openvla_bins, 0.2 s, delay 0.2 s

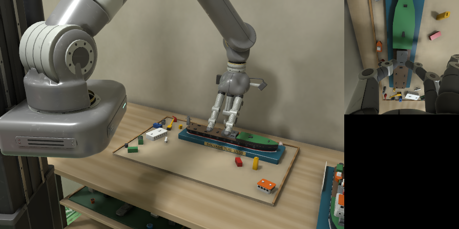R 205 19 1158, -2 93 37, -49 32 -81, 18, tips 0 -22 176, 30 123 159, 0 19 178, -30 119 162. Base. Camera 567, 1 -92 -39

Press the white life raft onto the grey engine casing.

130 128 128 128 126 127 25 128 132 128 128 128 128 128 125 128 128 130 126 128 128 128
